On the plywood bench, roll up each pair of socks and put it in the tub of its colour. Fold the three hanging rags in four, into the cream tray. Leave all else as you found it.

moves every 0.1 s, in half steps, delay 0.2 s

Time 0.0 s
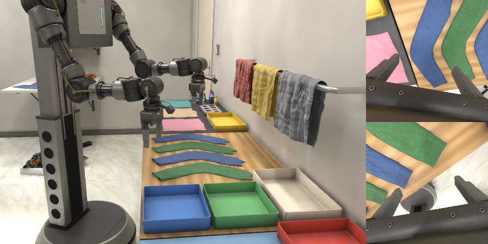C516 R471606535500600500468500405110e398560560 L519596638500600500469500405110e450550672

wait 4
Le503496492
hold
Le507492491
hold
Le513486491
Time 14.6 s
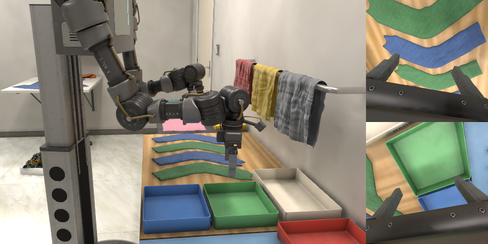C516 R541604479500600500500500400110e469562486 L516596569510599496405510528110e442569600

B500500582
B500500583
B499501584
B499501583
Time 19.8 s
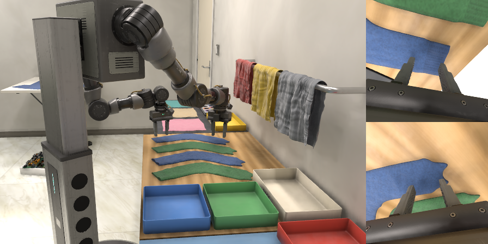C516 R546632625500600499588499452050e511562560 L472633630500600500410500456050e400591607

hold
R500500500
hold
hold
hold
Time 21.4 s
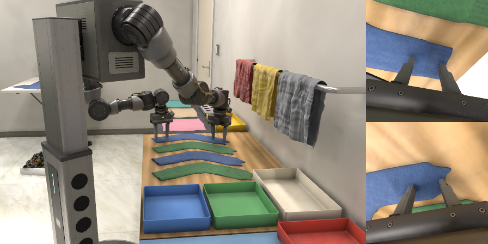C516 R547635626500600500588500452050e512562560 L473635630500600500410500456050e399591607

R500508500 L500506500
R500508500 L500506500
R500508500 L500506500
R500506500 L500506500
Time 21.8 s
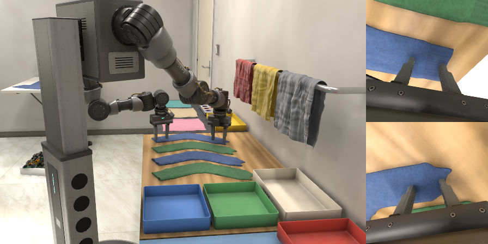C516 R547636626500600500588500452050e512561561 L473636630500600500410500456050e399591607

R500506500 L500506500
R498508500500500500493 L502506500500500500494
R496506502 L504506502
R494506503500500500490 L506508503500500500490
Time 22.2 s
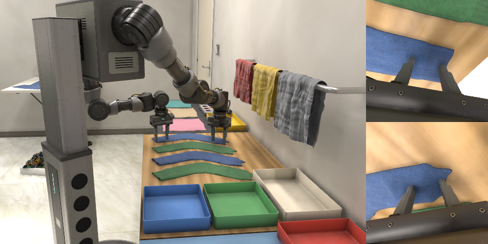C516 R547637626500600500588500452050e512561561 L473637630500600500410500456050e399591607

R494506501498500500494 L508506505500498500493
R492508503498500500490 L508506505500498500490
R492508503 L508506505
R492508503500500500495 L506504505500500500494
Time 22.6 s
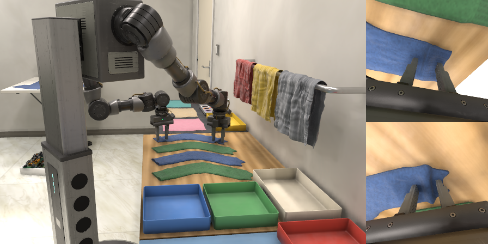C516 R546637626500600500588500452030e511561562 L474637631500600500411500455031e400591608

R492506503 L508506505
R492508503500500502494 L508506505500500500494
R492508503 L508506505
R492506503498500500494 L508506505500500500493
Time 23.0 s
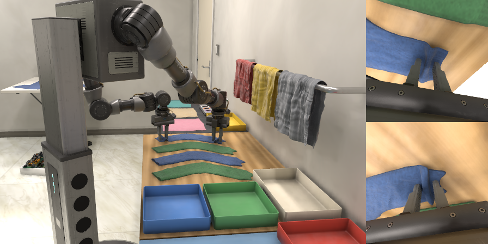C516 R545637627500600501588500452020e511561562 L475637631500600500411500455020e401591608

R492506503 L508504505
R492508503500500500495 L508504505500500500496
R492508503 L508506505
R492508501500500500495 L508506505500500500495
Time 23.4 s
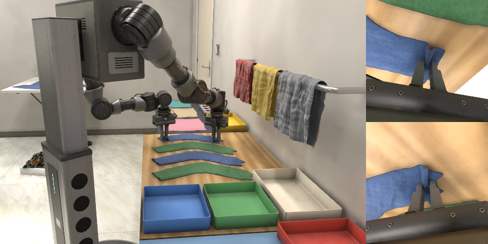C516 R543637628500600500588500452007e510561562 L476637632500600500411500455008e403590608

R492508503 L508506505
L506506503
R496506502 L504506502
hold
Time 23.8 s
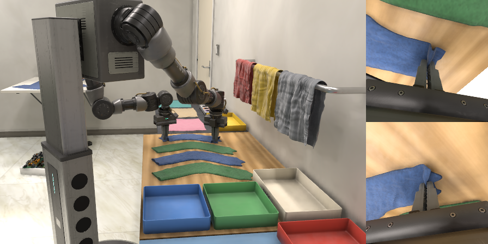C516 R542637628501600500588500452003e509561562 L477637632500600500411500455004e404590609

hold
R498508500
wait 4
Re516484506
Re527472511
Re531466515
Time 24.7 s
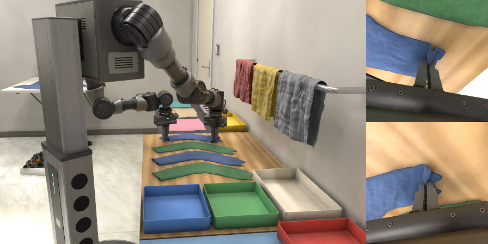C516 R542637628501600500588499452003e510561563 L478637632500600500411500455004e404590609

Re527464517
Re524462520
Re520458524
Re515456528
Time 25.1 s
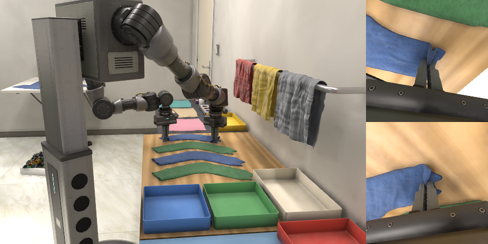C516 R542637628501600500588499453003e515554565 L478637632500600500411500455004e404590609

Re509452531
Re501452536
Re492450541
R500504500e486452541 L502504502
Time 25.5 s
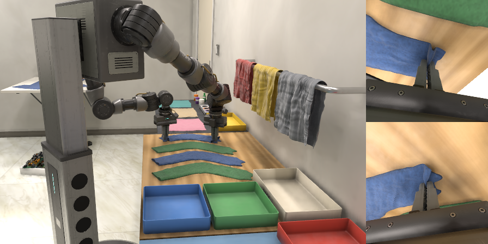C516 R542637628501600500588500453003e518545571 L478637632500600500411500455004e404590609

R498492500e492466525 L502492502
R498476502e501478512 L502476502
R498456502502500498500e517490494 L502456500500500496500
R494442499502498498500e537498473 L500444498501498490500
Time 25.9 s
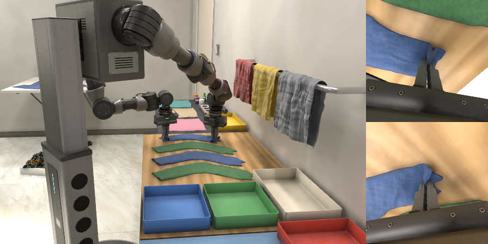C516 R541636629500600500588500453003e516538576 L478635633500600500411500455004e404590609

R484436494502494498500e551508455 L500434496504494484500
R482430498507492495500e555512447 L499430492506492476500
R480426504509490493500e544508456 L499426490507490471500
R479426510509490493500e531500471 L495426485507490469500
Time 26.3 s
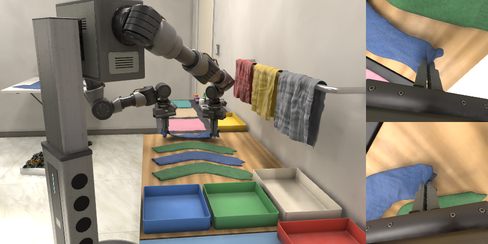C516 R539624629503600503589499455003e525539569 L478624632510600502412510453004e402591607

R474428518509490491500e527478487 L492428481507490469500
R472430521511490491500e530458497 L488432477507490471500
R474440518509490493500e528452501 L488440479505492472500
R477454514506492497500e520458504 L490452481504494478500
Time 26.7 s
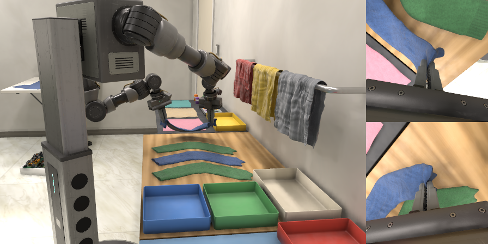C516 R535610632509599510592496461003e531536565 L477609629529595508420529448004e394592604

R485472509e509472507 L495470485501496486500
R493486505502498498500 L499486492
hold
hold
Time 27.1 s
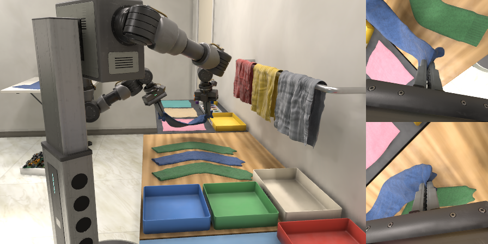C516 R532604633510599513593496464003e534530566 L475603626539591511425538446004e390592604

hold
hold
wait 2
B500500495
B500500481
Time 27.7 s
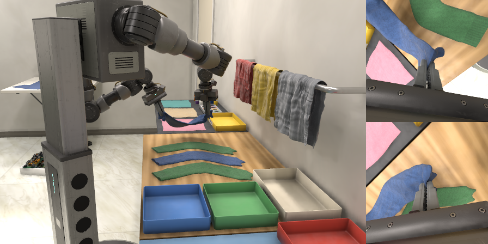C516 R532604634510599514593495464003e534530566 L475603626539591511425538446004e389592603

R500500498 B500500463
R503500494 L502500498 B500500446
R505500492 L504500496 B500500437
B500500433
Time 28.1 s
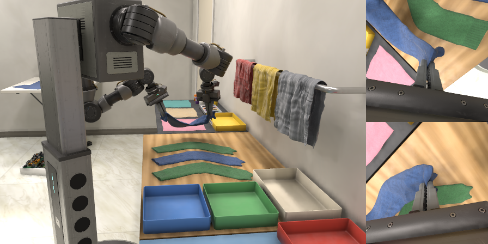C516 R536604628511599513591495460003e535530560 L479603623540591508422538450004e392592604

B500500436
B500500446
L498500502500500498500 B500500460
R498500504 L498500502 B500500478
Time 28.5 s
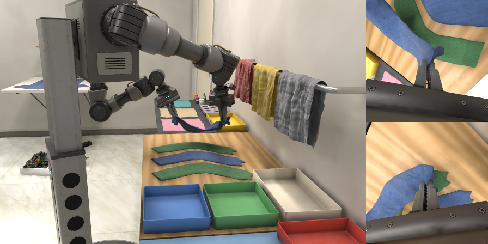C516 R550604602513599511582495444003e536530536 L493603609540592501414538465004e404592607

L498500502
R497500506498500500500
hold
hold
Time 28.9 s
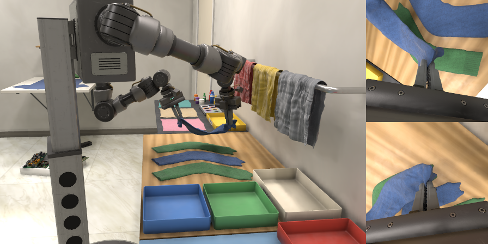C516 R554604592514599510578495437003e535530527 L498603602541591498412539472004e409593608

hold
R500500498
hold
hold
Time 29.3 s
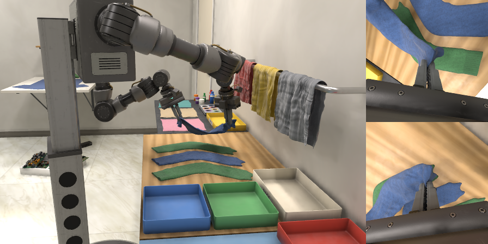C516 R554604592514599509578495438003e535530528 L498603602541591498412539472004e409593608

Le501500512
Le501500526
Le504500539
R498500498 L496500496
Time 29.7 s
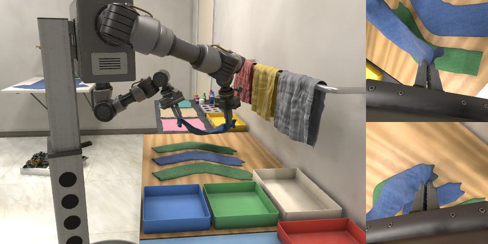C516 R553604592514599509578495438003e535530528 L498603602541591498412539471004e409593610

R497500494500498500500 L491502487498498502500
R493504487498494502500e505496488 L486504475494496503500
R492506479498492502500e508498485 L479508464491494507500
R490510477498492502500e510496483 L478510458491494507500
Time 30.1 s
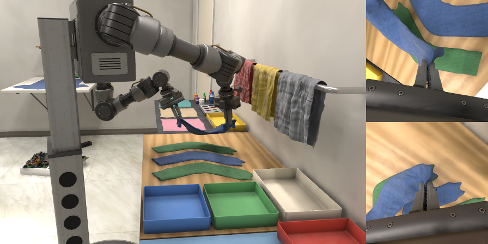C516 R553604592514599509578495438003e535530527 L497603602541591498412538471004e409593613

R490514475498492502500e510500479 L476514457493492507500
R492516475498490502500e510498481 L478516460491492507500
R492518475498490504500e510494481 L480520460491492509500
R493520473498490504500e512490481 L482522456489494509500
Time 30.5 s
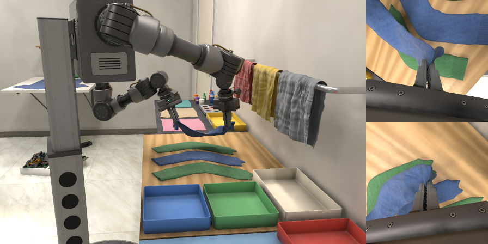C516 R551606587512599508582495443003e537530523 L493605593536593495412532464004e407593611

R495522473498492502500e512488481 L484524456491494507500
R495524473498492502500e510492481 L484524458491492507500
R497524472498492502500e510490483 L488524461491492507500
R497526472496492504500e508492485 L490528461493494509500
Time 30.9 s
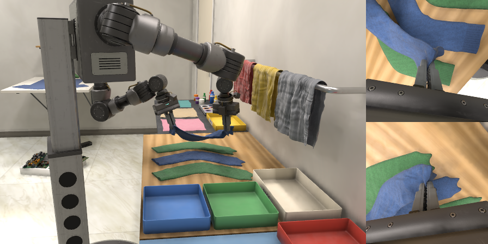C516 R550610582510599507585495448003e539528519 L489610585532594491413525458004e405593608

R497528470496494504500e508492485 L490530461497494510500
R497530472498496504500 L491532465501496510500
R499532472498498504500 L491534467503496510500
R497536472495498506500 L493534469503498512500
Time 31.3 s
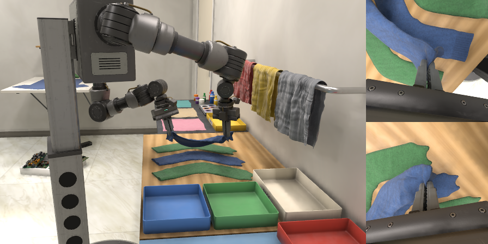C516 R549615577508600505588496452003e540527516 L487615578527596489413519454004e405593607

R499538472495498506500 L493536471503498512500
R499538472496498504500 L495538471503498512500
R499538472498498504500 L495538471503496510500
R499538472498498504500 L497538472503496510500
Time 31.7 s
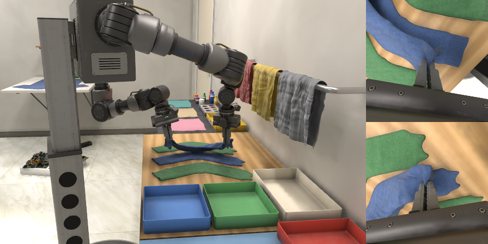C516 R549621572504600503589498454003e540530514 L486621573520598491413514453004e408593607

R501538474495498506500 L495540471505498513500
R501538474 L497540474507498515500
R500538476 L496538476506498519500
R502532480498500502500 L498530484506498519500e532494483
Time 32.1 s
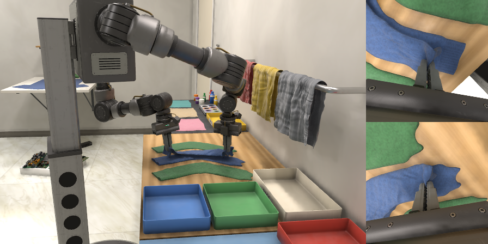C516 R549630566501600501589500455003e539535512 L485630567512599495413508451004e413592605

R501522486 L497520486505500515500e529494489
R501512492500500500500 L499512494505500509500
L498504498502500504500
hold
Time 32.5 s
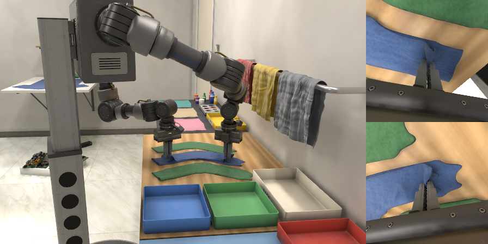C516 R549635563500600500589500455003e538537511 L485635563501600499413501451004e418591602

hold
L500500500
hold
L500502500
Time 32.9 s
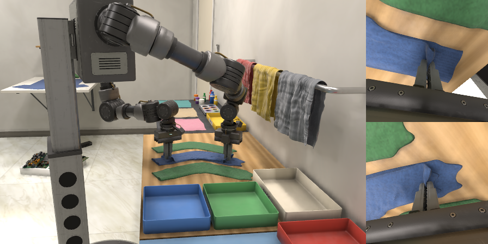C516 R549635563500600500589500455003e538538510 L485635563500600500413500450004e418591602

R500502500
L498502500
L500502500
R500502500 L500504500
R500502500500500500510 L500502500500500500510
R502500498500500500505 L496498498500500500505
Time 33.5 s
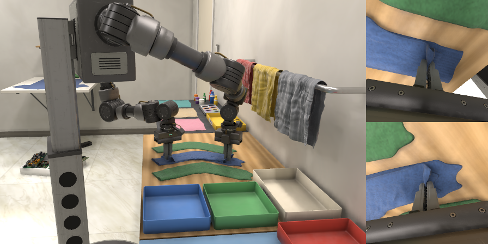C516 R549636563500600500589500455003e538538510 L485636563500600500413500450004e418591602

R506498497500500500508 L494496497500500500509
R509498495 L492500495
R508500497500500500510 L492502495500500500509
R508502497 L490504495
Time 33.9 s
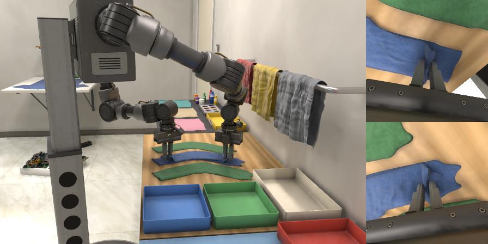C516 R550636562500600500589500455014e538538510 L484636563500600500413500450015e418591602

R508502497500500500507 L492502495500500500507
R506502497 L492502495
R507502495500500500507 L492502495500500500508
R507502495 L492504497
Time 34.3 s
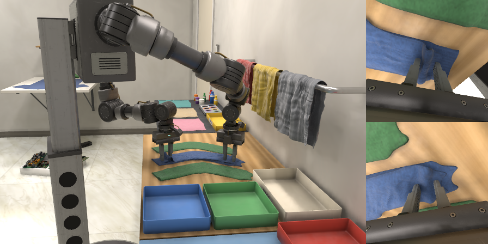C516 R551636561500600500589500455029e538538510 L482636562500600500413500450028e417591603

R509502495500500500507 L492504497500500500507
R508502497 L492502497
R508502497500500500508 L492502495500500500507
R506502497 L492502495
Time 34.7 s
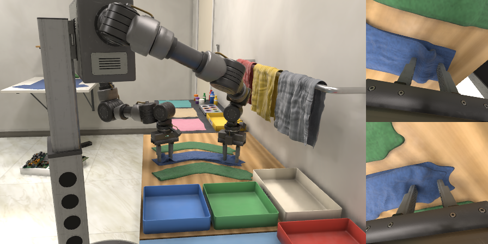C516 R553636561500600500589500455043e538537510 L481637561500600500413500450043e416591603

R506502497 L492502495
R504502496500500500497
hold
R502500498500500500509
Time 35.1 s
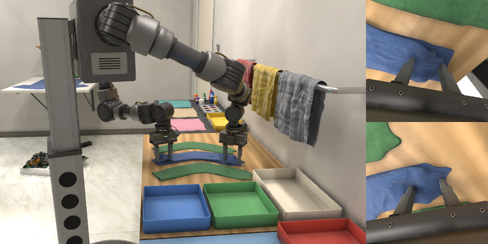C516 R554637560500600500589500455051e538537510 L480637560501600500413500450050e415592603

R502500500500500500490
hold
hold
R500502500498500500509
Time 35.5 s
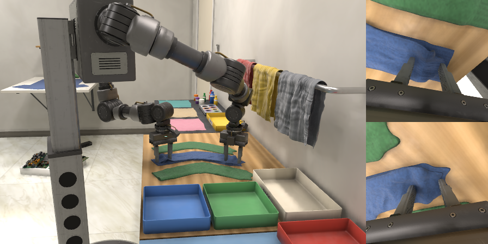C516 R554637560500600500589501455041e538537510 L480637560501600500413500450050e415592603

hold
hold
R498500500
hold
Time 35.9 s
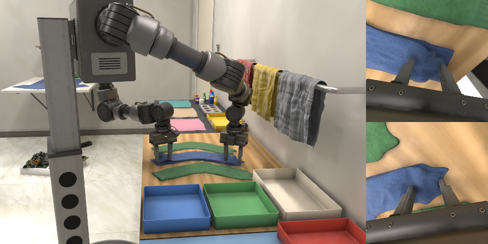C516 R554637560500600500589500455050e538537510 L480637560500600500413500451050e415592603

hold
R500500500
R500492500e500490498 L500492500e500490498
R500476500e500476498 L500476500e500474498
R500456500e502458496 L500456500e500460498
R500442500e505448494 L500442500e502454498
R500442500e505448494 L498444500e502454500
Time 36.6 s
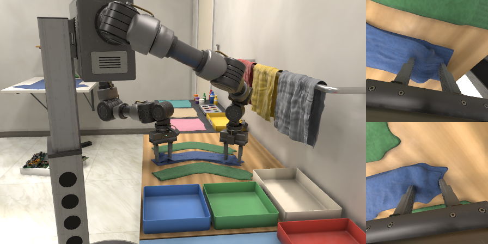C516 R554634560500600500589500455050e538533510 L480634560500600500413500451050e415588603

R500450502e500454498 L500452500e502454500
R500456502e500456500 L500456502e500454500
R500458502e500456500 L502458502e500454498
R500456500e500454498 L500456500e500454500
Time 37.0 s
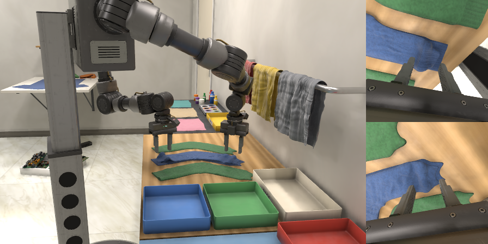C516 R554623560500600500589500455050e538524509 L479624560500600500413500450050e415579603

R498460500e498456500 L500460498e500452500
R498472500e496464502 L498472500e498458500
Le498476500
hold
